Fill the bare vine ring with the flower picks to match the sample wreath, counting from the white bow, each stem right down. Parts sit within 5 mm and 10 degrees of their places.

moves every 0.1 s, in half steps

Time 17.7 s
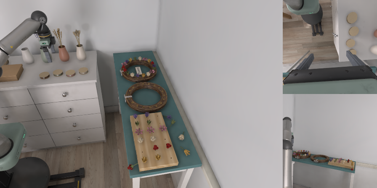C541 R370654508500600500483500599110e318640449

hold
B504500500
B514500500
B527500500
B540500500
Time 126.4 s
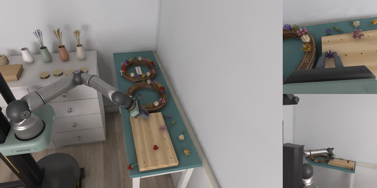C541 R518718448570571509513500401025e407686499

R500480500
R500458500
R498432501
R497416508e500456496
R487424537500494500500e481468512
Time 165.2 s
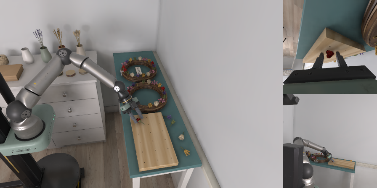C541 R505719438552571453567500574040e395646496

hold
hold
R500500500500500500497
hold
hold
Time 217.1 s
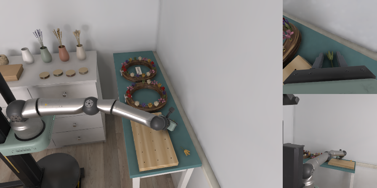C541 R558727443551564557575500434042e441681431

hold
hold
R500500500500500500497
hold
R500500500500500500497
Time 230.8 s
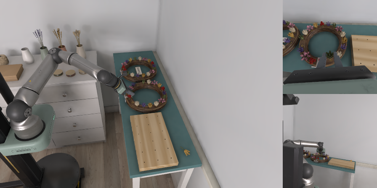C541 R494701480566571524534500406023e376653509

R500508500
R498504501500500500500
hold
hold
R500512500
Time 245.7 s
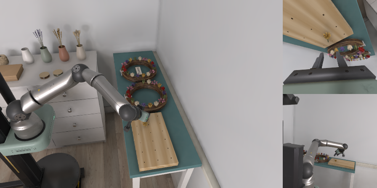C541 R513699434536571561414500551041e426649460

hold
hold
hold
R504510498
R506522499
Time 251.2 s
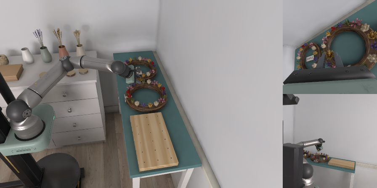C541 R505693505553572544509547412026e390666508

R491500572464462469500
R491504572463462469500
R491510567463464471500e476544519
R493520562468466476500e478550515
R496532542479476484500
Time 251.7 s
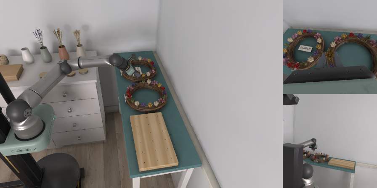C541 R503695524559571539549507413026e382677513

R498540523488488490500
R498532510496496496500
R499518503
R499508498500500500500
hold
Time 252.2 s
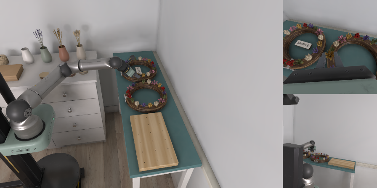C541 R502702527560570538554500416026e380683515

R500502500
hold
hold
R500510500
R500522500
R500530500
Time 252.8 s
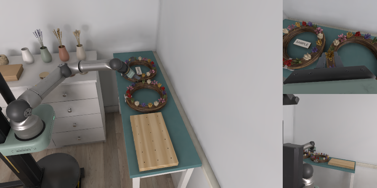C541 R502705527560571538554500416026e380684515

R499534498
R500532500e499522503
R500530500e500522500
R500530500e500520500
R500528500
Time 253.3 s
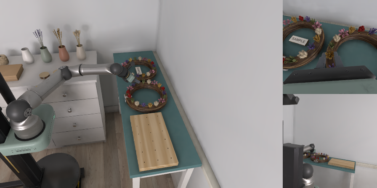C541 R502714527560571538554500416026e379689515

R500524500
R500520500
R499510498
hold
R500500500
hold
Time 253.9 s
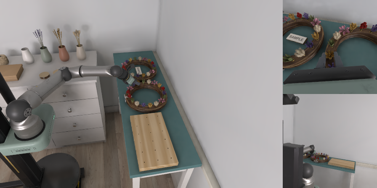C541 R502717527560571538554500416026e379692515

R500500500500500500505
hold
R500498500
R500482500
R500462500
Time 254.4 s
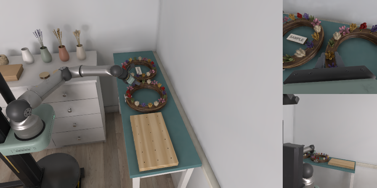C541 R502716527560571538554500416031e379691515

R500440500
R500422500500500500539e507460496
R500408500e513454494
R500402500e512450492
R498400492e511444490
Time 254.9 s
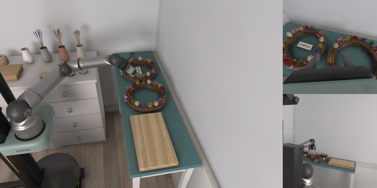C541 R502696527560570538554500416070e381678514

R497406484498502501500e510446488
R489408470498504501500e505446488
R483418453499506503500e504456489
R477440431499508503500
R475462417499510503500
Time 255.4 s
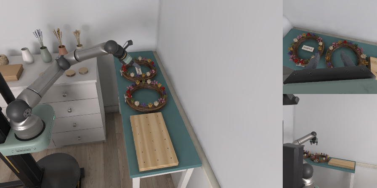C541 R499671516560572535550500413070e382666511

R472482411499510503500
R471496410497510504500
R473502418497510504500e498500501
R476502429499510503500
R485502447499508503500
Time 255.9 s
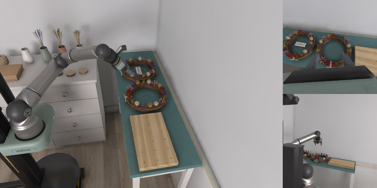C541 R491668492562574528541500409070e380663511

R489500465
R496500482498502501500
hold
hold
hold
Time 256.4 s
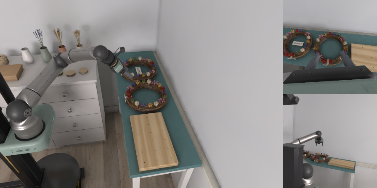C541 R490668488562574526539500408070e381662511

hold
hold
hold
hold
hold
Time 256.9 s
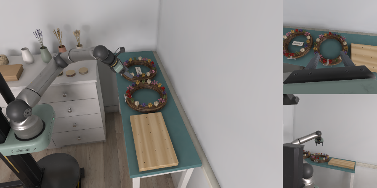C541 R490668488562574526539500408070e381662511

hold
hold
hold
hold
hold
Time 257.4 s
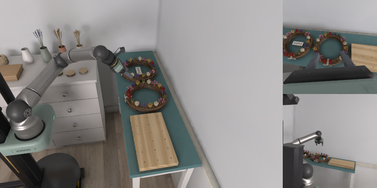C541 R490668488562574526539500408070e381662511

done
